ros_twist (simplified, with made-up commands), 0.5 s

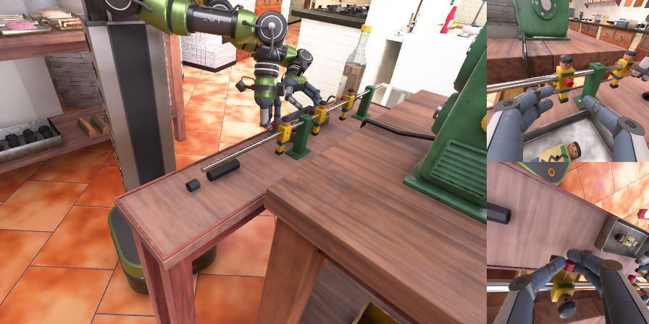R 478 219 117, -6 31 -95, -56 78 29, 4, tips 0 -11 145, 12 7 145, -12 13 147. L 424 419 113, 91 -24 -34, -26 -97 0, 43, tips 0 31 145, 12 -29 147, -12 -29 147. Base. Camera 983 -238 466, -65 48 -58, 55 83 6

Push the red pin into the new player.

right_twist: {linear: {x: 0.020, y: 0.006, z: -0.002}, angular: {x: 0.00, y: 0.00, z: 0.00}}
right_gripper: {position: 0.000}
right_thumb: {thumb_x: 0.000, thumb_y: 0.008, thumb_z: -0.004}
right_index: {index_x: 0.000, index_y: -0.008, index_z: -0.002}
right_middle: {middle_x: 0.000, middle_y: -0.011, middle_z: -0.005}
left_twist: {linear: {x: 0.000, y: 0.000, z: 0.000}, angular: {x: 0.00, y: 0.00, z: 0.00}}
left_gripper: {position: 0.043}
left_thumb: {thumb_x: 0.000, thumb_y: 0.000, thumb_z: 0.000}
left_index: {index_x: 0.000, index_y: 0.000, index_z: 0.000}
left_middle: {middle_x: 0.000, middle_y: 0.000, middle_z: 0.000}
cmd_vel: {linear: {x: 0.000, y: 0.000}, angular: {z: 0.000}}
